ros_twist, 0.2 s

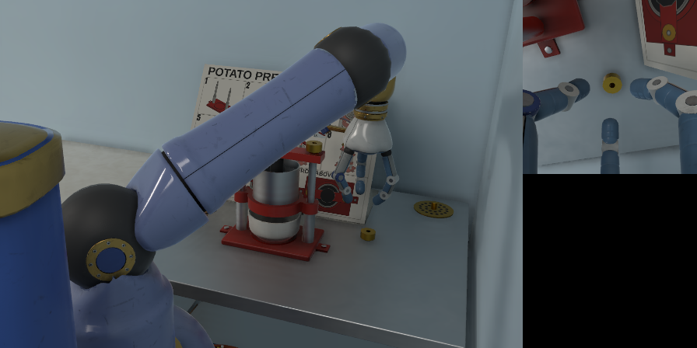R 549 -289 92, -1 0 -100, 57 -82 -1, 44, tips 0 -30 146, 26 15 147, -26 15 147. Base. Camera -443 -235 510, 92 13 -37, 15 -99 3

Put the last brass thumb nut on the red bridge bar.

twist: {linear: {x: -0.008, y: -0.023, z: -0.104}, angular: {x: 0.04, y: -0.01, z: 0.82}}
gripper: {position: 0.044}
thumb: {thumb_x: 0.000, thumb_y: 0.000, thumb_z: 0.000}
index: {index_x: 0.000, index_y: 0.000, index_z: 0.000}
middle: {middle_x: 0.000, middle_y: 0.000, middle_z: 0.000}
cmd_vel: {linear: {x: 0.000, y: 0.000}, angular: {z: 0.00}}
